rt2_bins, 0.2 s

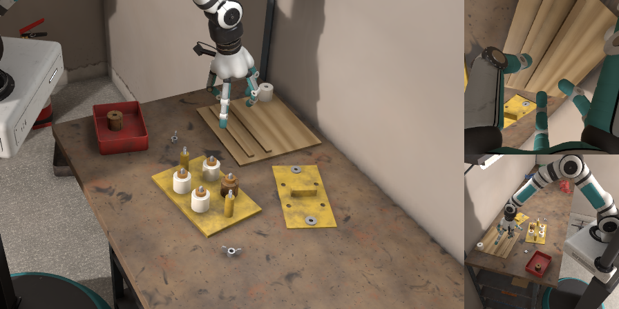R 556 331 111, 19 11 -98, 98 8 20, 52, tips 0 -34 147, 113 -37 129, 20 27 146, -20 28 147, -112 -36 130. Base. Camera 583 -946 948, -2 78 -62, 100 7 7

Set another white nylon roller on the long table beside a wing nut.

0 144 168 127 126 117 160 171 128 128 128 128 128 128 128 128 128 128 128 128 128 128 128 128 128 128
